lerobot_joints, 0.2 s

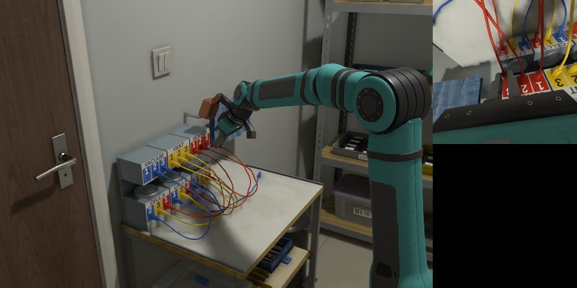R joints 10 7 101 22 44 -41, 818 -69 190, 52 18 -84, -32 95 0, 12. Base. Camera -283 763 769, 74 -55 -39, -61 -79 -2
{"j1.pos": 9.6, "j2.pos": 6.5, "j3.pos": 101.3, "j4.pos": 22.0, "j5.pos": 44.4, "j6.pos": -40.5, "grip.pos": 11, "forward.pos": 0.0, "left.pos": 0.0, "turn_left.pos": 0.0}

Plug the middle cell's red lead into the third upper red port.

{"j1.pos": 9.0, "j2.pos": 7.8, "j3.pos": 99.7, "j4.pos": 21.5, "j5.pos": 44.6, "j6.pos": -39.5, "grip.pos": 0, "forward.pos": -0.1, "left.pos": 0.1, "turn_left.pos": 0.0}
